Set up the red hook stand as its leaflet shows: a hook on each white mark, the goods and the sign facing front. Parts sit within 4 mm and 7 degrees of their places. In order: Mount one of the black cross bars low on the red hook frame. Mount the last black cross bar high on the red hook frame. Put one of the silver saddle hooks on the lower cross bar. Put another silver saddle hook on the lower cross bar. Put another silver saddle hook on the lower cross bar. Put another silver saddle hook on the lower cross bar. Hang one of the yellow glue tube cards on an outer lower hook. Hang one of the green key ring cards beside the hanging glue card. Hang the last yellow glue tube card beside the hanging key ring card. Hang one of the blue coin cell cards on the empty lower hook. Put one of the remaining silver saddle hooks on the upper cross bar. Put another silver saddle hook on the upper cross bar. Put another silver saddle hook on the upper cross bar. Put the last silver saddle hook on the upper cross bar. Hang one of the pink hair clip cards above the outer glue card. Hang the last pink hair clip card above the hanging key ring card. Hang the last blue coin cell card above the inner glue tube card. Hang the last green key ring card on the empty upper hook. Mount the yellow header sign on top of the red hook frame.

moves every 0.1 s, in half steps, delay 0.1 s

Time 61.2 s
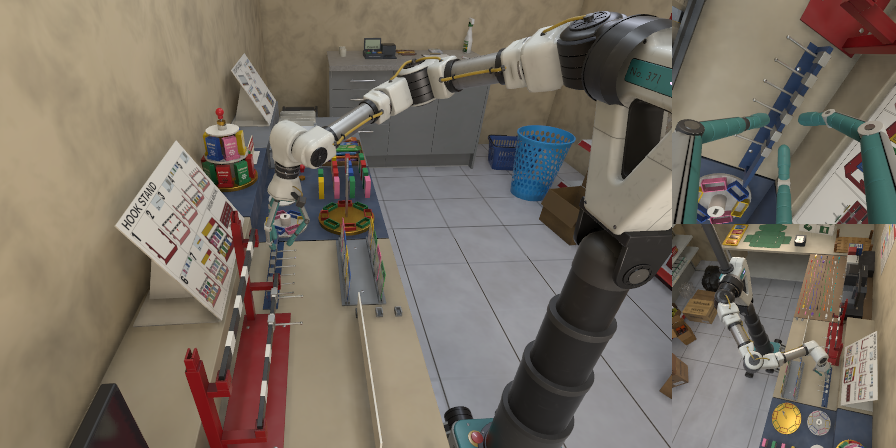C533 R460654468483599498402483494039t500474699i522513700m478513699e553558506

R463560582
R473564563
R485558537
R494544515
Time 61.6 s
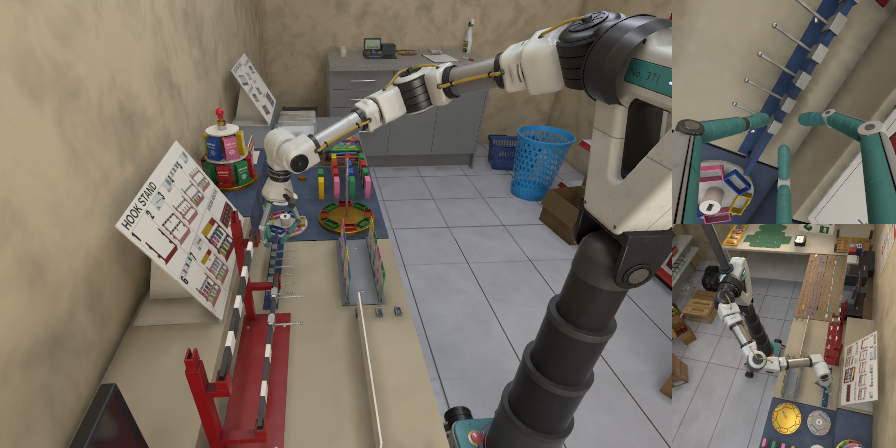C533 R453666484484599498402484494039t500474699i522513700m478513699e551562501

R500526502
hold
hold
R504498497
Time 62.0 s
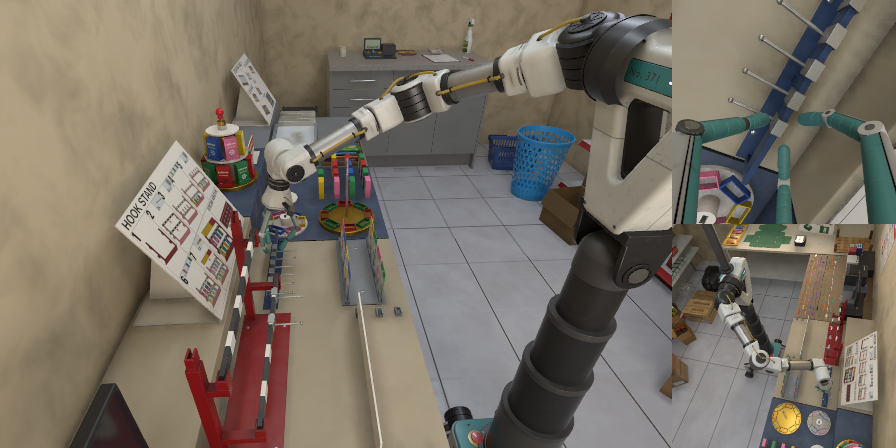C533 R452672486483599498402483494039t500474699i522513700m478513699e550566498

hold
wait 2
R500496498502502500500t500503500i497498500m502499500
R497498496502502502500t500505500i495497500m504498500
Rm504498500
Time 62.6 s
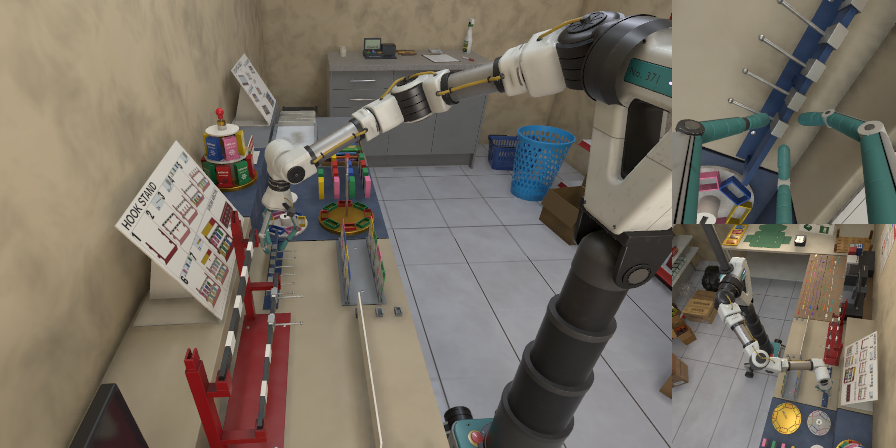C533 R452673486483599499402483494038t500475699i522512700m478513699e550566498

Rt500505500i495497500m504498500
Rt500505500i495497500m504498500
Rt500499500i495497500m504497500
Rt500499500i495497500m504497500
